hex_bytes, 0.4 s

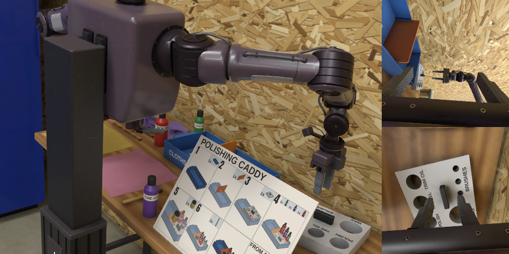R 444 707 1293, 0 100 0, 71 0 70, 41. L -44 641 1593, 100 0 -5, 0 -100 0, 110. Base. Camera 846, 3 39 92, 100 -8 0

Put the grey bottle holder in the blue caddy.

6847EE9258027F2680A1A7FD801803800800800000800800800
